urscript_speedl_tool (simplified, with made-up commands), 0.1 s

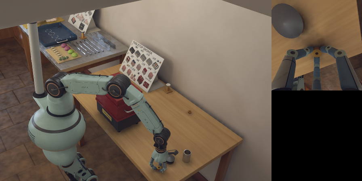R 159 1284 1045, 0 100 0, -41 0 -91, 25, tips 0 -20 147, 18 10 147, -17 10 147. Base. Camera 1301, 1 58 82, 100 -2 0

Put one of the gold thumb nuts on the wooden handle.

speedl(in_tool([0.000, 0.000, 0.000, 0.00, 0.00, 0.00]), a=5)
rq_move(241)
set_thumb([0.000, 0.037, -0.012])
set_index([-0.043, -0.027, -0.022])
set_middle([0.043, -0.029, -0.022])
set_base([0.000, 0.000, 0.00])
